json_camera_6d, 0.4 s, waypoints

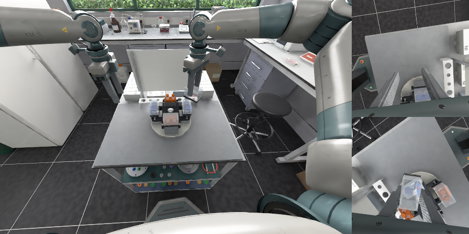R 87 -131 584, 1 67 75, -62 59 -52, 45. L -268 -100 547, 0 66 75, -5 -75 66, 60. Base. Camera 601, 0 -66 -75
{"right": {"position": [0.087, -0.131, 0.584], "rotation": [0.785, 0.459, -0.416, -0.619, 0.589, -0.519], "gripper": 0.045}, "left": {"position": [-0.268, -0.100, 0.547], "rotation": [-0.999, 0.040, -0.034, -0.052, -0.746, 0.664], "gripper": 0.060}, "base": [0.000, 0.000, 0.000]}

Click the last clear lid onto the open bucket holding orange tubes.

{"right": {"position": [0.000, -0.192, 0.614], "rotation": [0.987, 0.116, -0.113, -0.162, 0.739, -0.654], "gripper": 0.035}, "left": {"position": [-0.268, -0.100, 0.546], "rotation": [-0.999, 0.039, -0.035, -0.053, -0.747, 0.663], "gripper": 0.060}, "base": [0.000, 0.000, 0.000]}
